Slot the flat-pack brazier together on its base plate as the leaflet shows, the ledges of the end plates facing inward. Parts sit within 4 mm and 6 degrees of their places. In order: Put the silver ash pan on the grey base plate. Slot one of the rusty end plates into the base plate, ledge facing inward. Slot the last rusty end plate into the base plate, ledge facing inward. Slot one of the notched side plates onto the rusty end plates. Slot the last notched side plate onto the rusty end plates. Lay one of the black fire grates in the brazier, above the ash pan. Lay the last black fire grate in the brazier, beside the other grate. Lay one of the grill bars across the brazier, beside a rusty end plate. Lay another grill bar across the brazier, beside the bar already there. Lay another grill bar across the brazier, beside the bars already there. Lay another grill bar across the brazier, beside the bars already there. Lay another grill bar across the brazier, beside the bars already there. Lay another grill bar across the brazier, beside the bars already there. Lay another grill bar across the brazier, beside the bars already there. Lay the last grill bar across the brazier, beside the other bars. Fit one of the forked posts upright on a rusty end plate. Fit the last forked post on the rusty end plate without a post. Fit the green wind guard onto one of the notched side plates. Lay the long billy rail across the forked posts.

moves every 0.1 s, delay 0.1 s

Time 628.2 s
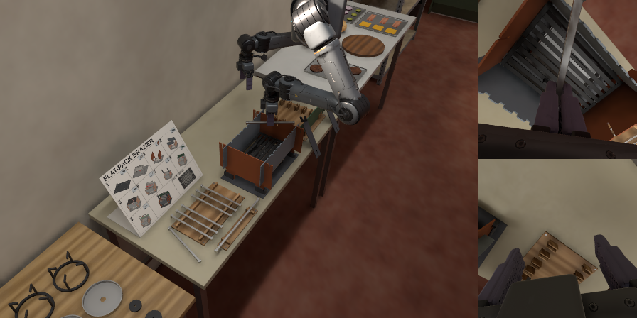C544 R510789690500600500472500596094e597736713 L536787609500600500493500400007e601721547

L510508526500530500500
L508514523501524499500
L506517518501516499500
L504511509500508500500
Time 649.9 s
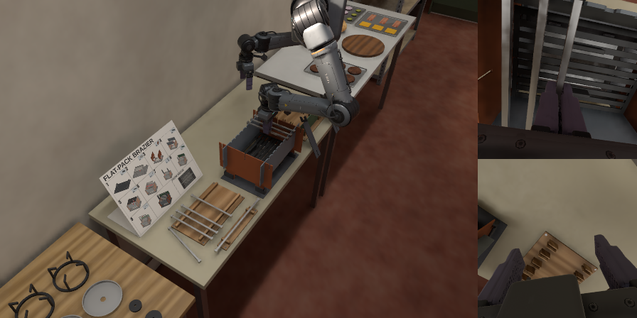C544 R510789690500600500472500596094e597736713 L533801611500600500445500417007e595727552

L500500500500501500500
hold
L500501500500500500515
hold
hold
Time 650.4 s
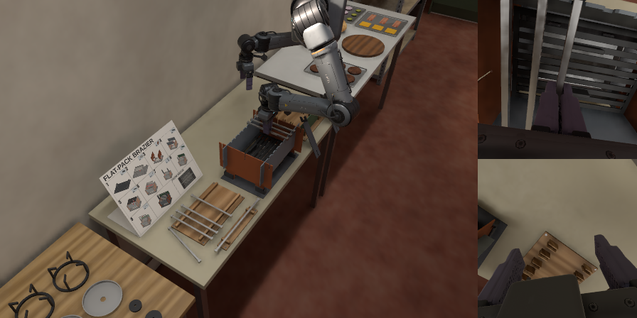C544 R510789690500600500472500596094e597736713 L533801611500600500444500417007e595726552

hold
hold
hold
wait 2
L499487499500499500500
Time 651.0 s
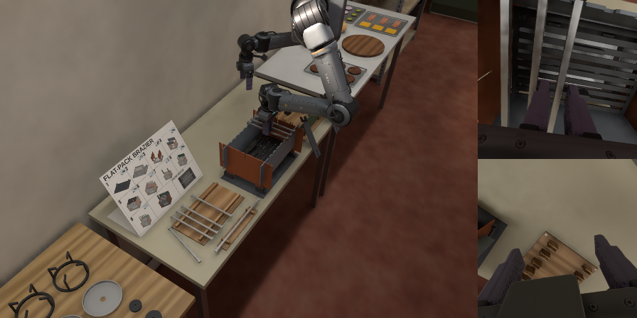C544 R510789690500600500472500596094e597736713 L533801611500600500445500417022e595727552

L496475495500495501500
L486475483499483501500
L474479469498471501500
L470487463498464502500
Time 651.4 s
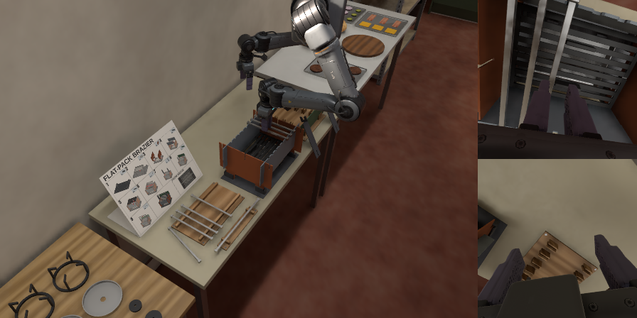C544 R510789690500600500472500596094e597736713 L530793607499600500455499411022e604726561

L469494461497461503500
L467497460497460504500
L466499461498460504500
L466501461499460504500
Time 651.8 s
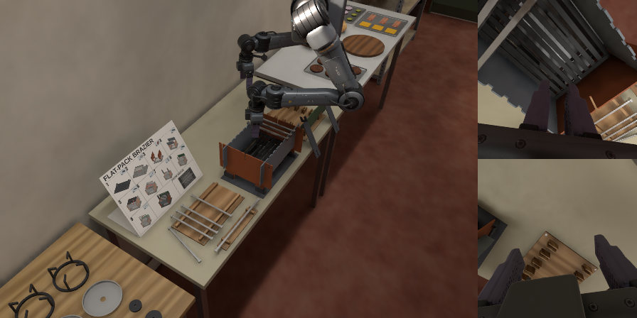C544 R510789690500600500472500596094e597736713 L516789590497600495512496401022e606728576

L466502461499460505500
L466504460498460506500
L466506461498460506500
L467509461499460506500
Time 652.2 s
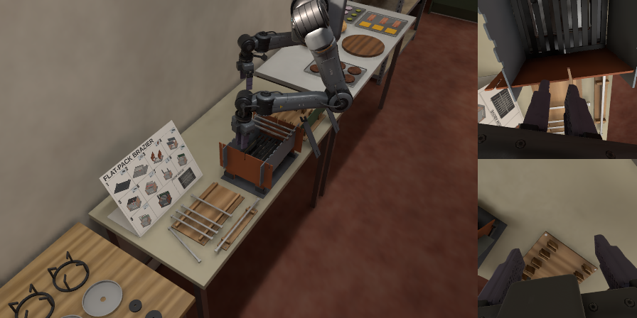C544 R510789690500600500472500596094e597736713 L502791573494599491567498426022e595734581

L468512462500460507500
L470516464500461507500
L471520465500461508500
L473526467500461508500
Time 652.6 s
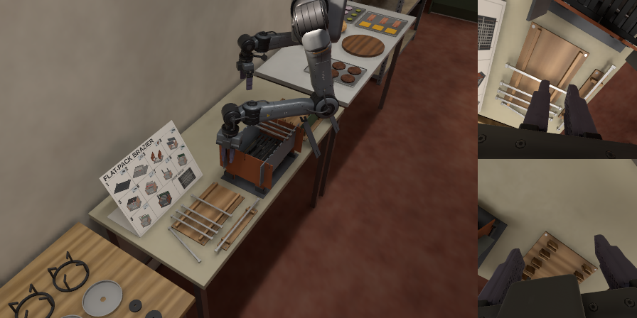C544 R510789690500600500472500596094e597736713 L488796556491599487598506479022e582738578

L476531470501461508500
L479536475501461509500e469504508
L482541480501461510500e468503512
L486545483501462510500e466501518
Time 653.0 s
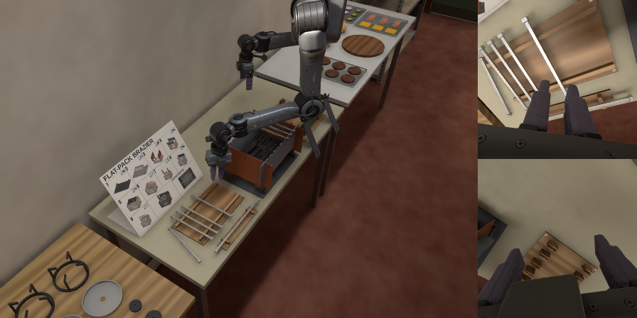C544 R510789690500600500472500596094e597736713 L477810543489598483591517539022e567740580

L490546488502465509500e465499518
L494539494501475507500
L497530498500486504500
L499517500
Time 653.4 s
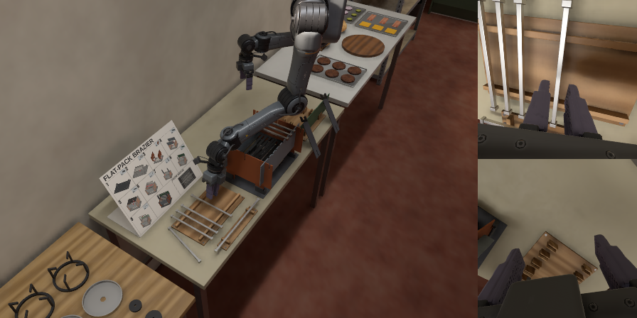C544 R510789690500600500472500596094e597736713 L472829537486597479558525578022e553740587

hold
hold
L500500500500500500500
L500502500
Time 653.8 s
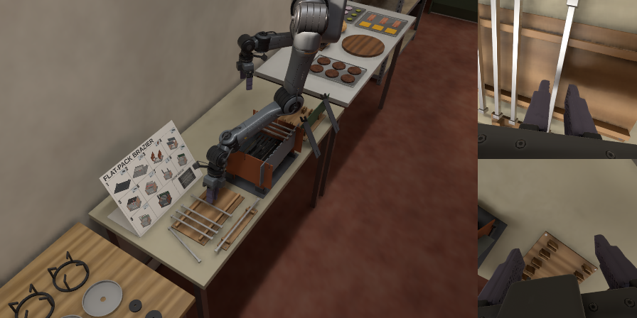C544 R510789690500600500472500596094e597736713 L472833537486597478553526580022e550740587

L499509497
L498516495
L497518495
L497516496
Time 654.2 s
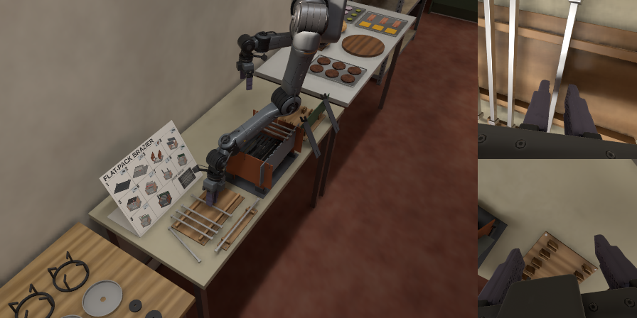C544 R510789690500600500472500596094e597736713 L471838535486597478553526581022e547740586

L499509498
hold
hold
L500500500
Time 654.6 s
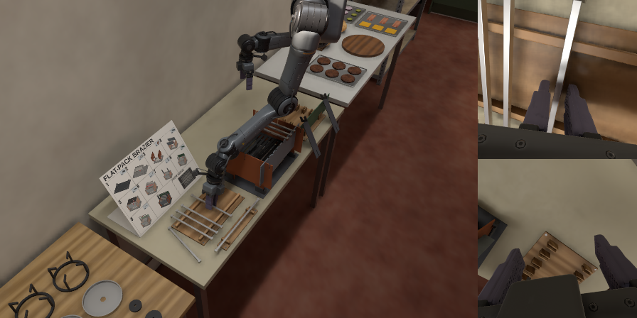C544 R510789690500600500472500596094e597736713 L471841535486597478553526581022e544739584

L500500500501500500478
hold
hold
hold
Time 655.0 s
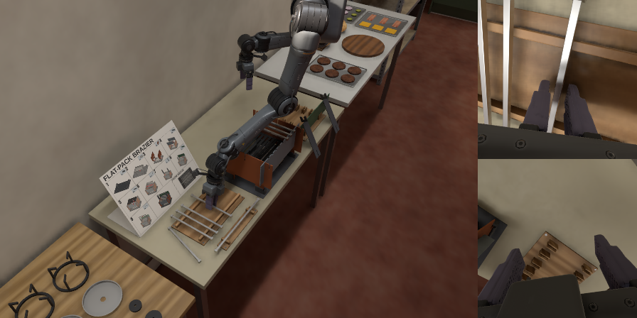C544 R510789690500600500472500596094e597736713 L471841535486597479553525581022e544739584

hold
hold
hold
hold
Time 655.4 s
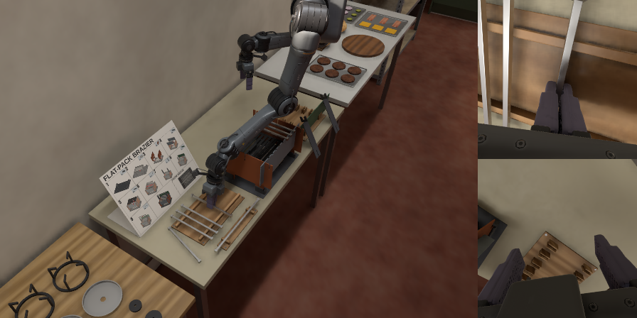C544 R510789690500600500472500596094e597736713 L471841535486597479553525581007e544739584

L500486500
L501471500
L503459503501500499500
L505452507502500498500e525503506
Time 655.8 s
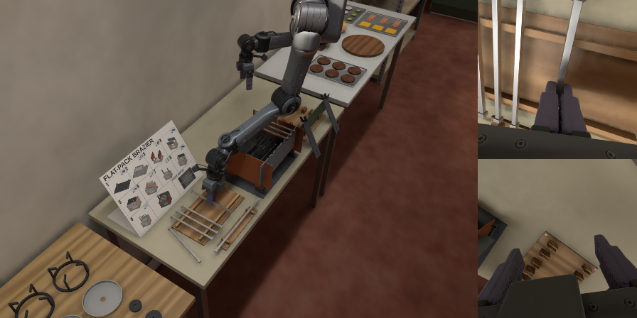C544 R510789690500600500472500596094e597736713 L471833535486597479553525581007e547740586

L509450512503500498500e528503502
L514452516503500498500e529502498
L519456522503500498500
L522460527503500498500
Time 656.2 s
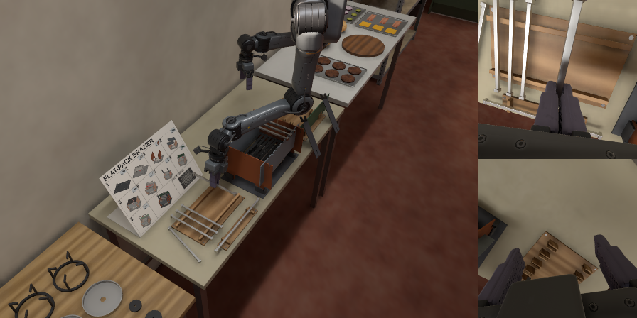C544 R510789690500600500472500596094e597736713 L476811541488598483554521582007e560741587

L526466532503500497500
L529471535503500497500
L531477537503500497500
L533482540504500497500
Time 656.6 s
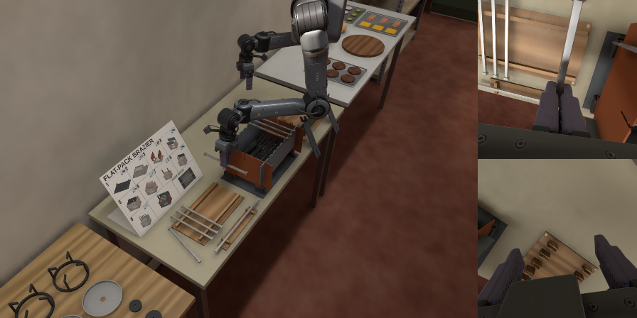C544 R510789690500600500472500596094e597736713 L488796556491599487555515582007e576739579

L534486541504500498500
L534489541503500498500e527486474
L535491541503500497500e522486472
L534492541503500497500
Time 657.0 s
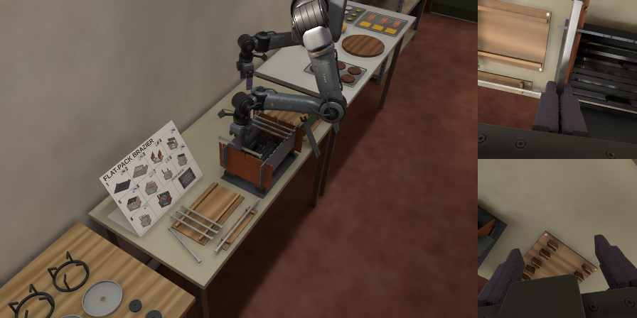C544 R510789690500600500472500596094e597736713 L503790574494600492555509583007e589734567

L534495542503500498500
L535497542503500498500
L536501542504499497500
L533506539
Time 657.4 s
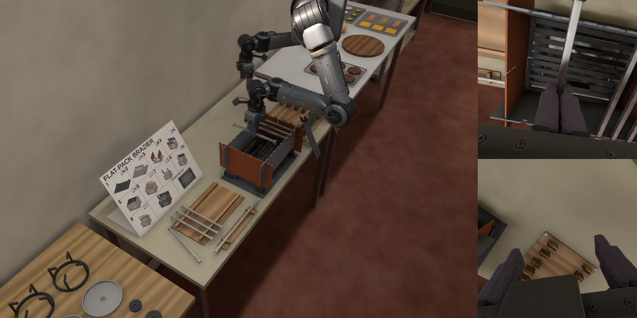C544 R510789690500600500472500596094e597736713 L519788593498600497555504583007e593728553

L525514530502500499500
L515518517
L508513510501500499500
hold
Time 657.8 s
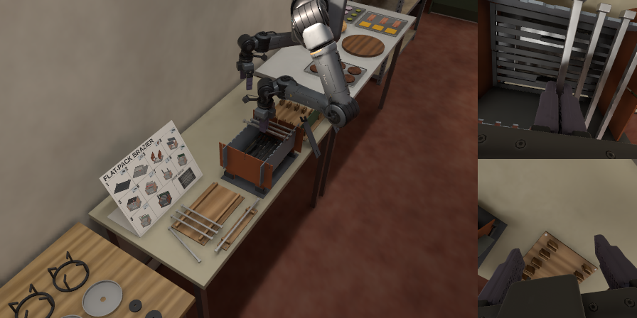C544 R510789690500600500472500596094e597736713 L529794605500600500555500584007e595727551

L499500499
hold
hold
L500504499
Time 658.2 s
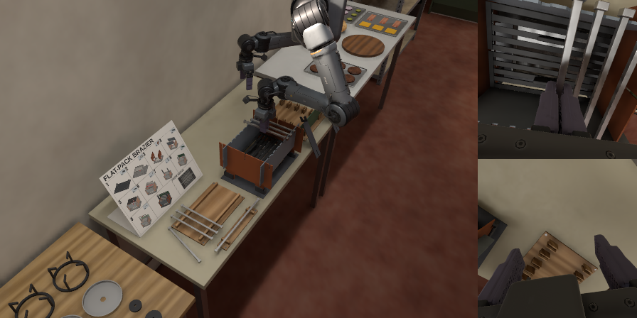C544 R510789690500600500472500596094e597736713 L529794605500600500555500583007e595727553

L500508499
L500509501
L500510500
L500511499
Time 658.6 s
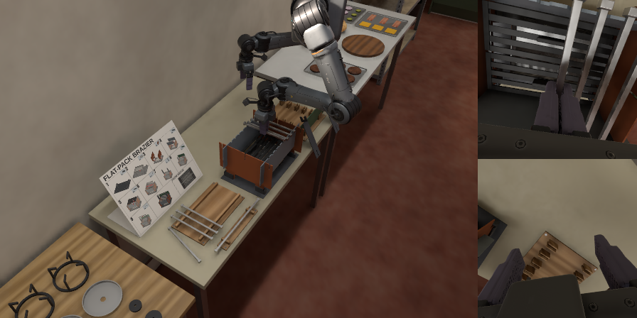C544 R510789690500600500472500596094e597736713 L529797605500600500555500583007e598728557

L500511500
L500507500
hold
hold
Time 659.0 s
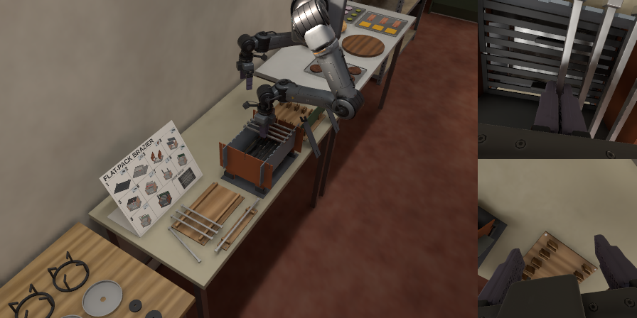C544 R510789690500600500472500596094e597736713 L529801605500600500555500584007e602728564

hold
L500500500500500500515
hold
hold
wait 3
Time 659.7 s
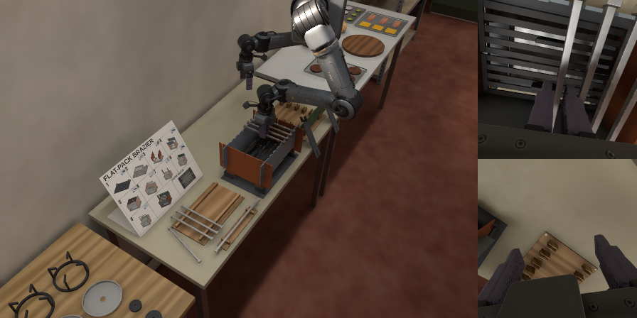C544 R510789690500600500472500596094e597736713 L529801605500600500555500583022e602728564

hold
hold
L499487499500501500500
L497473497500505500500
L490466487499516501500
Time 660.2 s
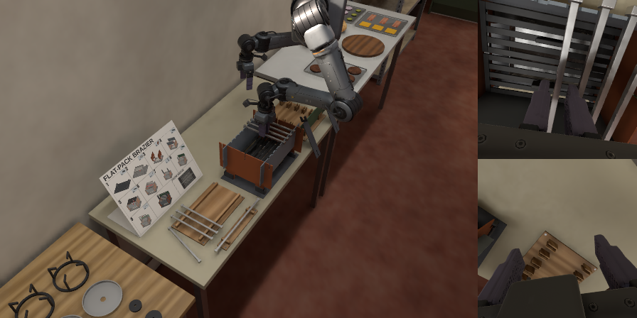C544 R510789690500600500472500596094e597736713 L528797604500600500557500582022e600728560

L483465478498528501500
L475476469497535500500
L469491463497538500500
L468503461496540500500
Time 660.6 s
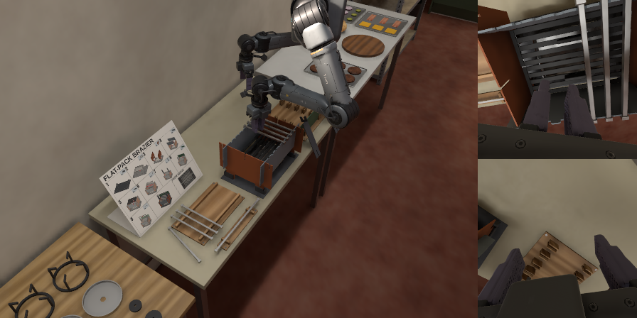C544 R510789690500600500472500596094e597736713 L519785593497600497587504550022e594726549

L468510460495540500500
L468514459495540500500
L469516460495540499500
L469518461495540498500
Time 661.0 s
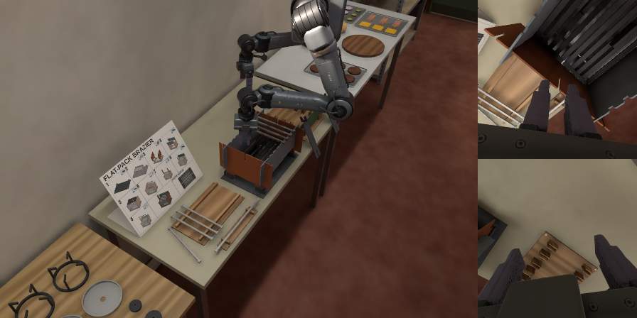C544 R510789690500600500472500596094e597736713 L505789575495600493599504490022e596732567

L468520461494540498500
L468522462494540498500
L469522462494540498500
L470523463494540498500
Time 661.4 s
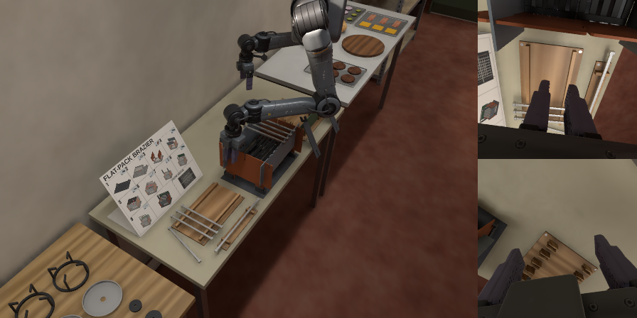C544 R510789690500600500472500596094e597736713 L491798558493599488575498434022e585737579

L470524463494540497500
L470524463493539496500
L470525464493539496500
L472528465493539496500
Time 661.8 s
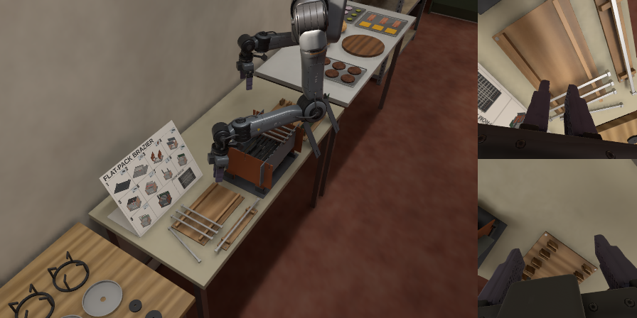C544 R510789690500600500472500596094e597736713 L477809541490598484523487404022e571740575

L473530468492539495500
L475533470492538495500
L478536472493535495500
L486534480495525496500
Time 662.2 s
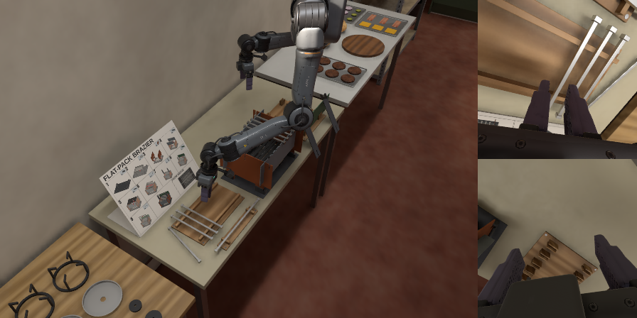C544 R510789690500600500472500596094e597736713 L466823527487597480464476410022e556736558

L492527488497513498500
L497516496499505500500
hold
L500500500500500500500
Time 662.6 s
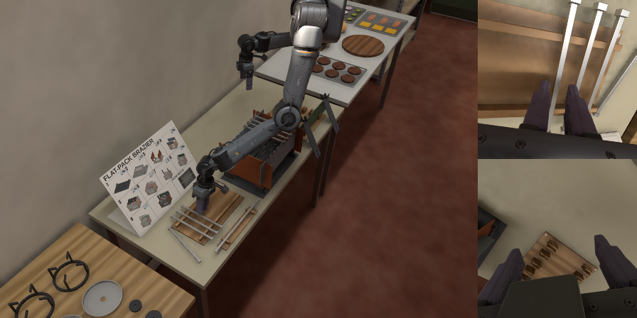C544 R510789690500600500472500596094e597736713 L462833523485597478447474419022e545732552

hold
L500502500
L500510498
L499517497
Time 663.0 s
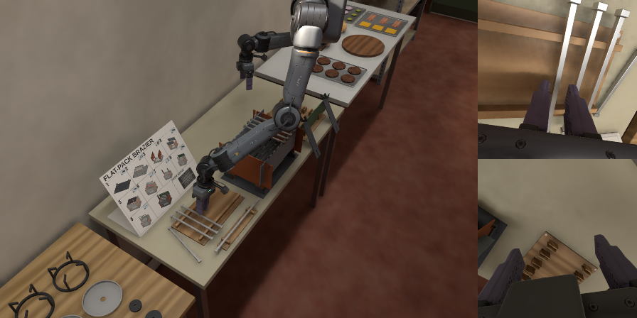C544 R510789690500600500472500596094e597736713 L462834522486597478447474419022e544732552

L497518496500501500500
L497516496
L499509498
hold
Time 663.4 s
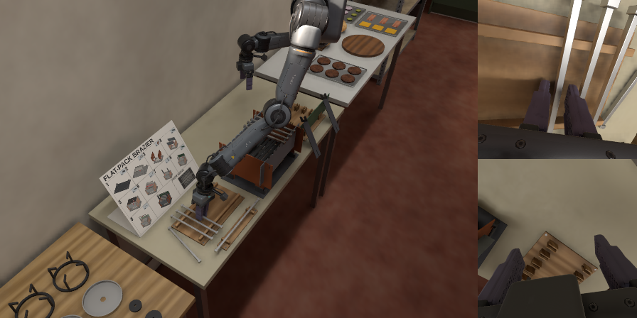C544 R510789690500600500472500596094e597736713 L461841521486597479446474420022e536730553

hold
hold
L500500500500500500478
L500500500
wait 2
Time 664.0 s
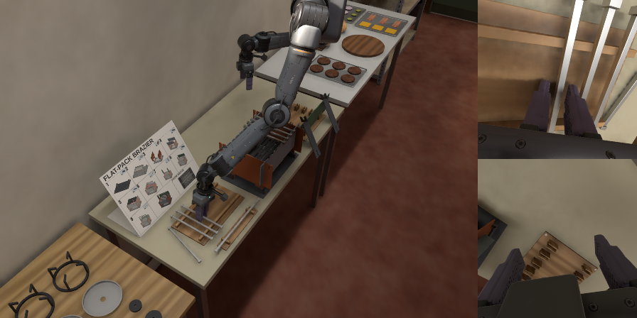C544 R510789690500600500472500596094e597736713 L461842521486597479446474420022e535730553

hold
L500500500
hold
hold
